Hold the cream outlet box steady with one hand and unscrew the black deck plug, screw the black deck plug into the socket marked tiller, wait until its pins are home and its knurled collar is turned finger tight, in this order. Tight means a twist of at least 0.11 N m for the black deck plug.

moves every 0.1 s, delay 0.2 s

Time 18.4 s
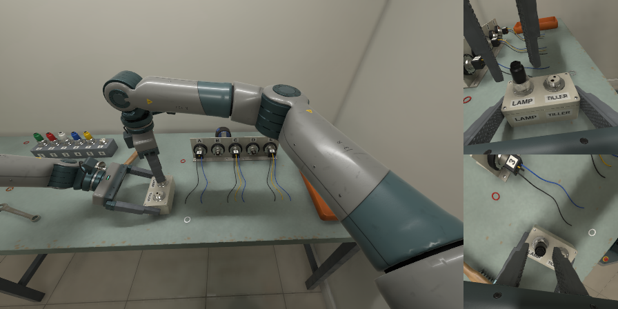C542 R438610349500600500537500407046e522551341 L439624343588547506507500400120e344535287 E495541

R501506499
hold
hold
hold
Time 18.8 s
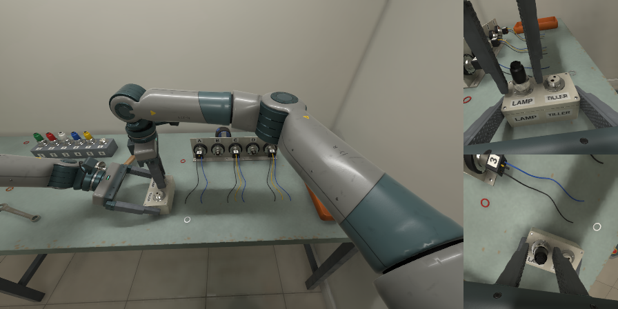C542 R438615349500600500528500404046e522553341 L439624343588547506507500400120e344535287 E495541

R501499499500500500491
R502500499500500501460
R502500499500500501462
hold
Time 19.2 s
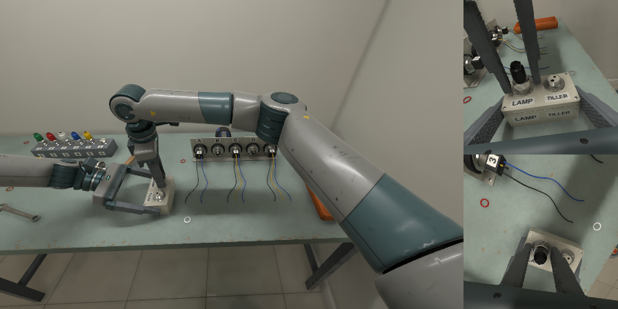C542 R438615349500600500528500404027e523553341 L439624343588547506507500400120e344535287 E495541

R501500499500500500500
R501500499500496500500
R501500499500477500500
R501500499500455500500
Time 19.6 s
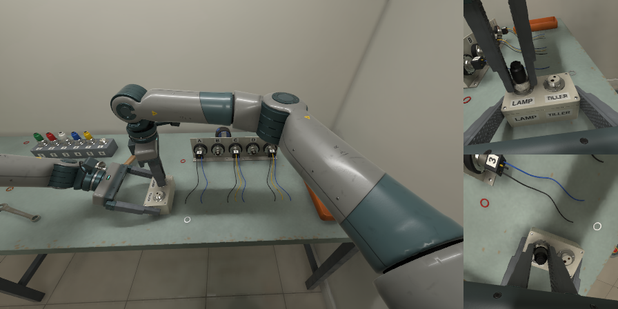C542 R438615349500600500528500404027e523553341 L439624343588547506507500400120e344535287 E495541

R501499499500438500500
R501499499500431500500
R501499499501429500500
R501499499501429500500
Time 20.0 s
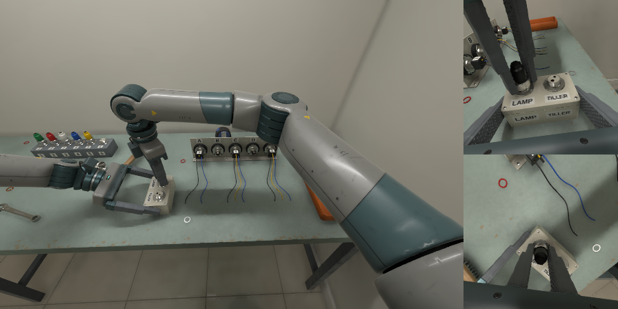C542 R438615349500600500577500436027e523553341 L439624343588547506507500400120e344535287 E495541

R501499499500429500500e499505500
R501499499500430500500
R501499499500430500500
R501500499500429501500
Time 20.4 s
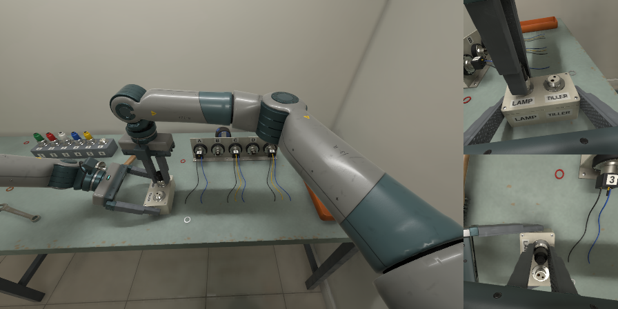C542 R438615349500600500597500523027e523554341 L439625343588547506507500400120e344535287 E495541

R501500499500429501500
R501499499500429500500
R501499499500429500500
R501499499500429500500
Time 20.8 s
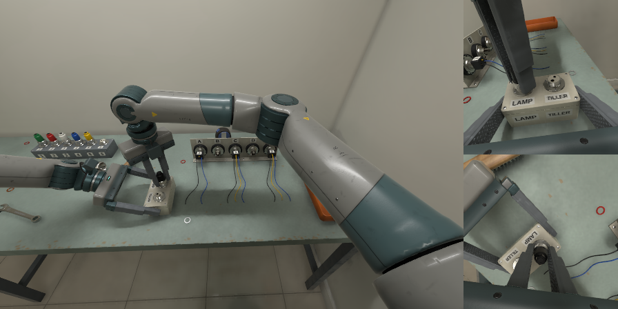C542 R438615349500600500550500587027e523554341 L439625343588547506507500400120e344535287 E495541

R500499499500429500500
R500499499500429500500
R500499499500429500500
R501500498500430500500
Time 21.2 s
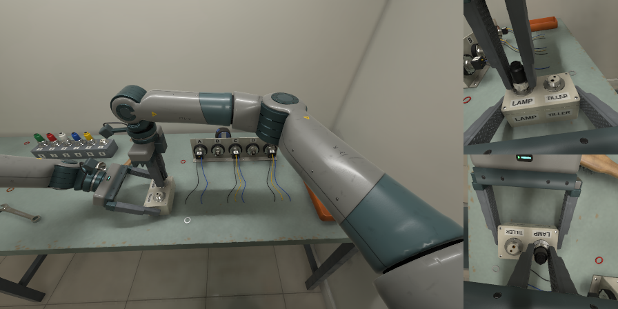C542 R438615349500600500481500598027e523553341 L439625343588547506507500400120e344535287 E495541

R501500498500430500500
R501499498500429500500
R501499498500429500500
R501499498500429500500
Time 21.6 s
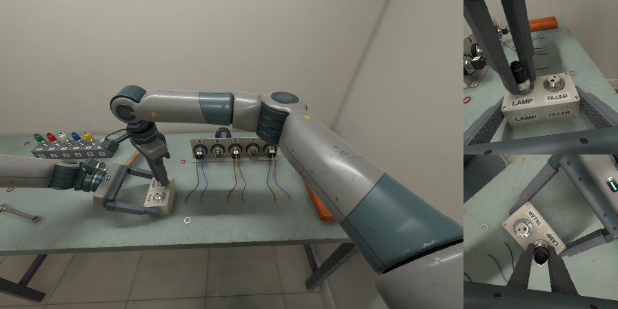C542 R438615350500600500415500553027e523553341 L439625343588547506507500400120e344535287 E495541

R501499498500429500500e498506500
R501499498500429500500
R501499498500429500500
R501499498500429500500
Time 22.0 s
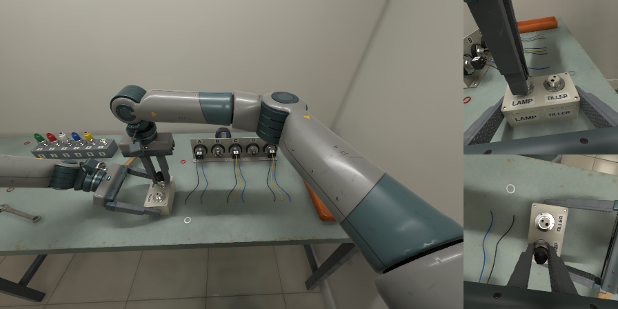C542 R438615349500600501403500474027e523554341 L439625343588547506506500400120e344535287 E495541

R501499498500429500500
R501499498500433500500
R501500498500452500500
R501500499500474500500
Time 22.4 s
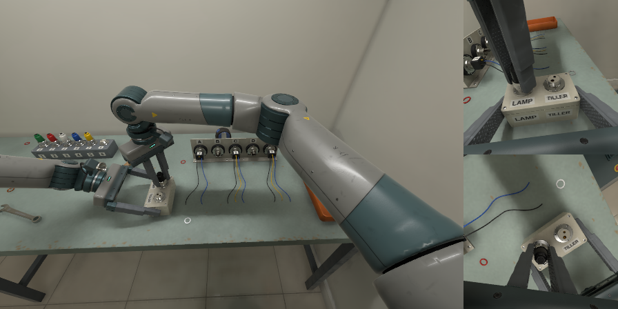C542 R438616349500600500452500412027e523554341 L439626343588547506506500400120e344535287 E495541

hold
hold
hold
hold
